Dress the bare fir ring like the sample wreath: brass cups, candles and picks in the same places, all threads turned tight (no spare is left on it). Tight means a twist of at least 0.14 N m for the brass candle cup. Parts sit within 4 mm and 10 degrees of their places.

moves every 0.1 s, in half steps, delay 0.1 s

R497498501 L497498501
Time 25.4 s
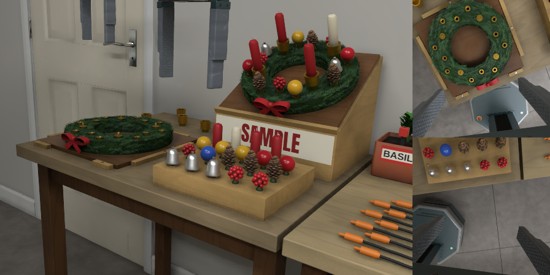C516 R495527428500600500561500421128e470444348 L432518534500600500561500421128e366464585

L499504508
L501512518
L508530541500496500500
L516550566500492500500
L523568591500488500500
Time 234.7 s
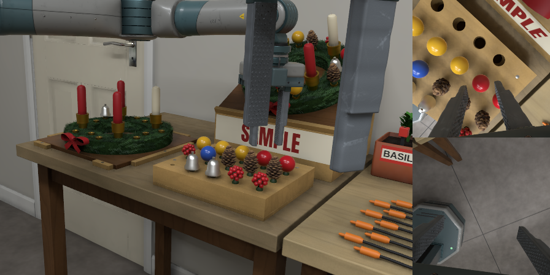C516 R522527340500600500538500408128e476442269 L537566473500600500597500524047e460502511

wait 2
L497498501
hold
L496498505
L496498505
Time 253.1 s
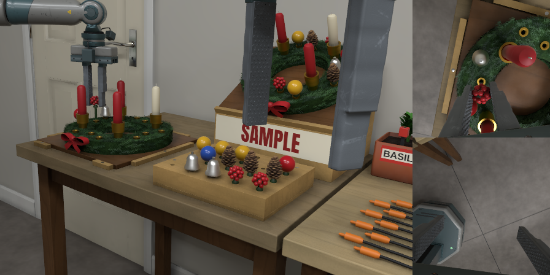C516 R522527340500600500538500408128e476443269 L421568567500600500597500477030e337501551

L499558497
L499540497
hold
hold
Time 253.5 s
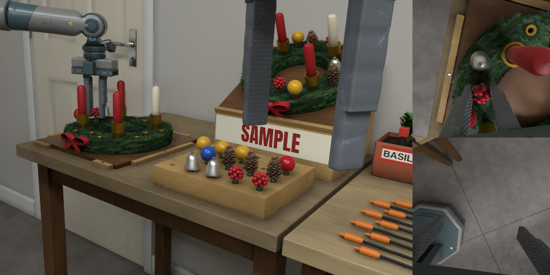C516 R522527340500600500538500408128e476443269 L421577567500600500597500477030e338502551

hold
hold
L499504497498500499512
hold
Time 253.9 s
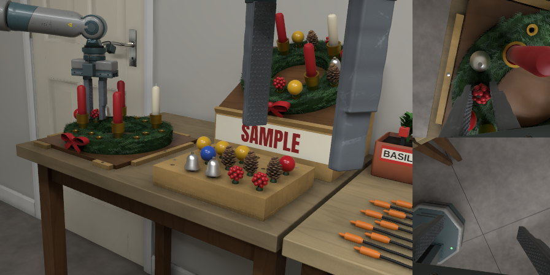C516 R522527340500600500538500408128e476443269 L421578567500600500597500477030e338502551

hold
hold
L498494499
L498484499
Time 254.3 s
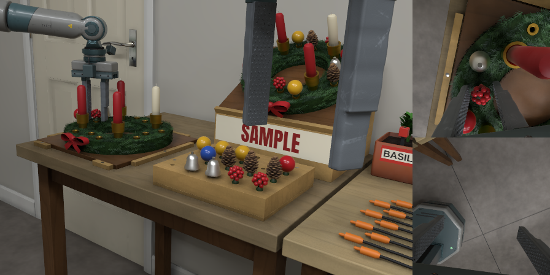C516 R522527340500600500538500408128e476443269 L421578567500600499597499477042e338502551

L498470499
L499442497
L505418494
L530414472500498500500
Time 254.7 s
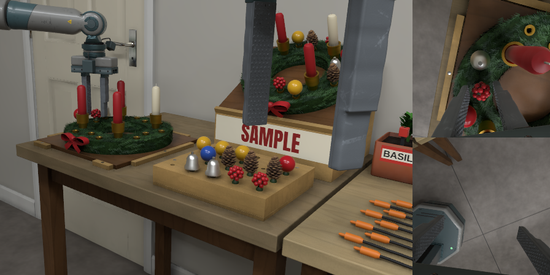C516 R522527340500600500538500408128e476443269 L421572567501600499597499477042e337501551

L559428446499494502500
Re502500501 L591456420499490502500e590502525
L609478404499486502504
L616492397500484500500
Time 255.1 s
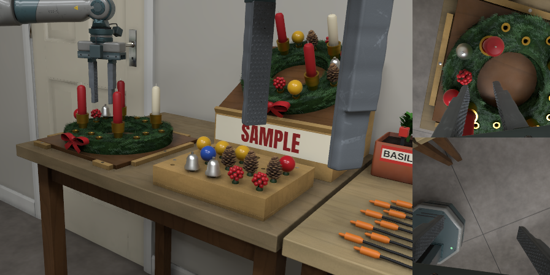C516 R522527340500600500538500408128e476443269 L432564558500600499598500481045e347501554

L621498392500482500500
L619502391500482500500
L621504392500482500500
L621506392500482500500
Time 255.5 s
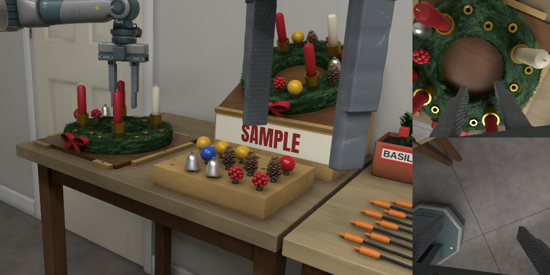C516 R522527340500600500538500408128e476443269 L451564542500600499600500490046e368502556

L621506392501482498500
L621504392501482498500
L621504392501482498500e649502477
L621504392498482499500
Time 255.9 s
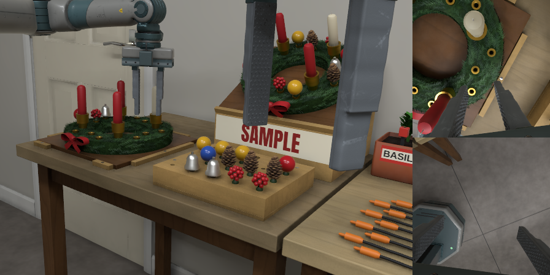C516 R522527340500600500538500408128e476443269 L470565526500600500600500500046e390504555

L620504394498482499500
L620504394499482497500
L617504395501482498500
L608504401501484498500
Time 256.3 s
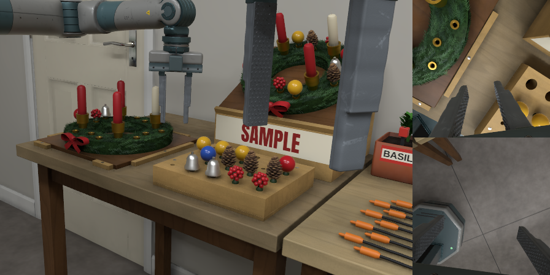C516 R522527340500600500538500408128e476443269 L489566510500600499600500509046e413504548

L596504414501488498500
L571502433
L549500454
L527500475
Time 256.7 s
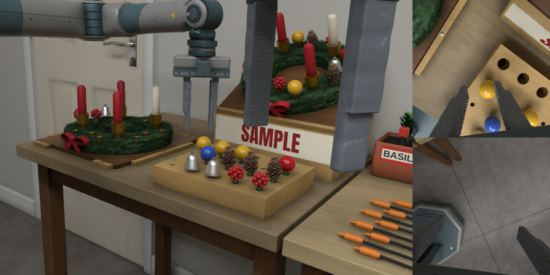C516 R522527340500600500538500408128e476443269 L502566499500600500599500515046e428505541

hold
hold
hold
hold
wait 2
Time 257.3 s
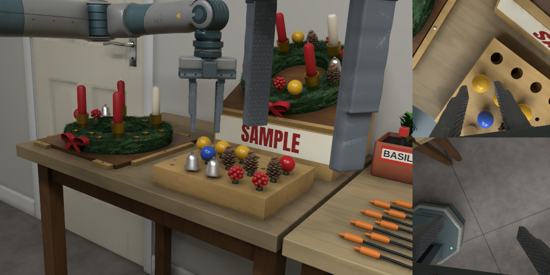C516 R522527340500600500538500408128e476443269 L504566497500600500599500515046e430505540

L497498501
L497498503
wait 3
L497510501
L496522500499498502500
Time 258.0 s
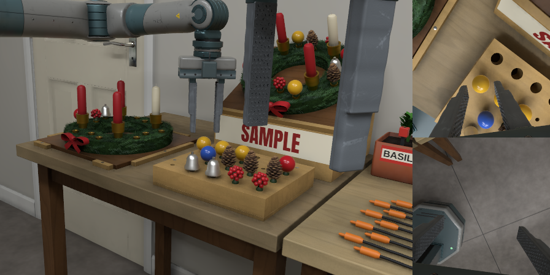C516 R522527340500600500538500408128e476443269 L503566498500600500599500515046e429505540

L496542500
L497554501
L497558501
L497552501
